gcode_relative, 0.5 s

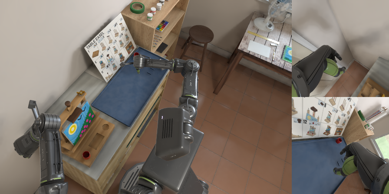R 468 -503 139, -9 -14 -99, 59 -80 6, 36, tips 15 12 124, 14 83 126, 7 44 74, -10 40 66, -21 39 60. L 536 275 379, 19 -9 -98, -42 -91 0, 15, tips 15 -26 125, 15 -68 126, 6 -44 74, -10 -41 66, -21 -39 60. Base. Camera 49 358 1276, 19 -51 -84, -87 -49 10

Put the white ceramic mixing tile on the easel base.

T1 G91 G1 X-20.4 Y-75.4 Z-22.3 A1.2 B-1.6 C-20.2 S36.6
T2 G91 G1 X0.1 Y-0.3 Z0.0 A0.0 B0.0 C0.0 S15.2
